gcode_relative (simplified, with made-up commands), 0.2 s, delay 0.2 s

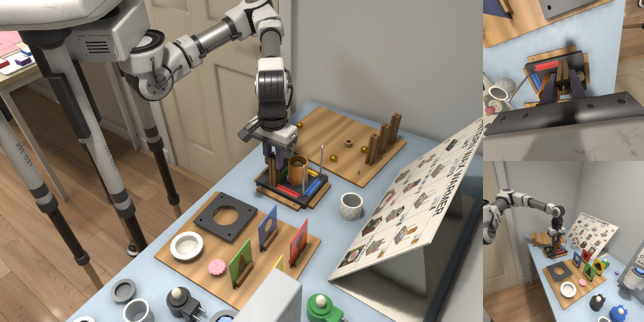R 585 -147 107, 0 0 -100, -86 51 0, 23. Base. Camera 647 -860 754, -15 73 -66, 99 13 -8

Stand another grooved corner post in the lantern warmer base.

G91 G1 X0.0 Y0.0 Z8.0 A0.0 B0.0 C0.0 S30.4
